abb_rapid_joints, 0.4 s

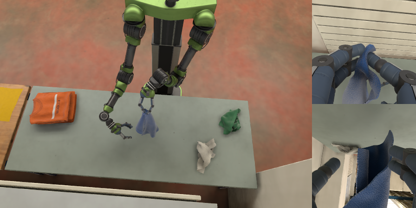R joints 22 26 58 71 -69 149, 650 -228 970, -1 82 -57, -98 -12 -16, 69, tips 0 -43 146, 12 43 147, -12 43 147. L joints -36 32 121 8 -84 105, 624 -95 1359, 88 0 -48, 0 -100 0, 0, tips 0 9 144, 12 -7 147, -12 -7 147. Torso joints 738. Base. Camera 1116 -14 2599, -40 -2 -91, -8 100 2
T_ROB_R: MoveAbsJ [21.7,26.4,57.7,71.4,-69.4,149.1], vmax, fine, tool0;
T_ROB_R: g_MoveTo 69.0;
T_ROB_R: Set_thumb [0.0,-43.3,145.5];
T_ROB_R: Set_index [11.5,42.9,146.6];
T_ROB_R: Set_middle [-11.5,42.6,146.7];
T_ROB_L: MoveAbsJ [-35.5,31.7,120.8,7.5,-84.0,105.3], vmax, fine, tool0;
T_ROB_L: g_MoveTo 0.0;
T_ROB_L: Set_thumb [0.0,9.3,144.3];
T_ROB_L: Set_index [11.5,-7.1,147.5];
T_ROB_L: Set_middle [-11.5,-7.3,147.2];
Set_torso [738.0];
Set_base [0.0,0.0,0.0];

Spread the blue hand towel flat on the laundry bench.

T_ROB_R: MoveAbsJ [20.7,27.1,56.9,70.9,-69.5,149.6], vmax, fine, tool0;
T_ROB_R: g_MoveTo 67.2;
T_ROB_R: Set_thumb [0.0,-40.7,145.5];
T_ROB_R: Set_index [11.5,40.9,146.5];
T_ROB_R: Set_middle [-11.5,40.4,146.7];
T_ROB_L: MoveAbsJ [-35.5,31.7,120.8,7.6,-84.0,105.3], vmax, fine, tool0;
T_ROB_L: Set_thumb [0.0,-15.7,130.5];
T_ROB_L: Set_index [11.5,15.8,134.9];
T_ROB_L: Set_middle [-11.5,14.5,135.4];
Set_base [0.1,-0.2,0.0];
